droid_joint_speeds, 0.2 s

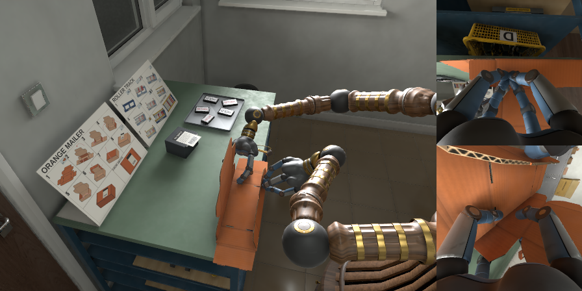R joints 50 61 -85 85 108 -58 -25, 770 -96 858, 12 82 -56, 67 35 65, 44, tips 0 -32 178, 32 0 178, 0 32 178, -33 0 179. L joints 15 80 -107 121 29 -98 66, 630 -75 876, 72 2 -69, -51 69 -51, 3, tips 0 10 178, 12 -1 179, -1 -12 179, -11 0 179. Torso joints 259. Base. Camera 616 713 1783, 20 -72 -67, -97 -25 -2

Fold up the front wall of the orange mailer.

[0.00, 0.00, 0.00, 0.00, 0.00, 0.00, -0.01, 0.70, 0.000, 0.000, 0.000, 0.000, 0.000, 0.000, 0.000, 0.000, 0.000, 0.000, 0.000, 0.000, -0.06, 0.04, -0.20, -0.11, -0.37, 0.01, 0.10, 1.00, 0.000, 0.000, 0.000, 0.000, 0.000, 0.000, 0.000, 0.000, 0.000, 0.000, 0.000, 0.000, 0.004, 0.000, 0.000, 0.00]
